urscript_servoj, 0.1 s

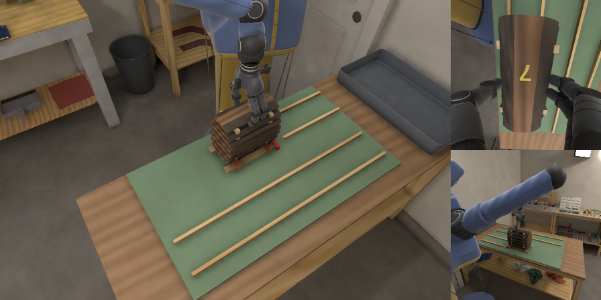R joints 126 36 -115 131 -69 19 158, 573 -138 232, 1 0 -100, 91 42 1, 87, tips 0 -58 177, 15 52 178, -15 52 178. Torso joints 706. Base. Camera 1326 -325 1032, -59 9 -80, 14 99 1
servoj([2.1969, 0.6267, -2.0069, 2.2900, -1.2076, 0.3267, 2.7493])
rq_move(109)
set_thumb([0.000, -0.058, 0.177])
set_index([0.015, 0.052, 0.178])
set_middle([-0.015, 0.052, 0.178])
set_torso([0.706])
set_base([0.000, 0.000, 0.0000])

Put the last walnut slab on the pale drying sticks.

servoj([2.1947, 0.6246, -2.0066, 2.2886, -1.2070, 0.3254, 2.7495])
rq_move(133)
set_thumb([0.000, -0.050, 0.177])
set_index([0.015, 0.046, 0.178])
set_middle([-0.015, 0.046, 0.178])
set_base([0.000, 0.000, 0.0005])
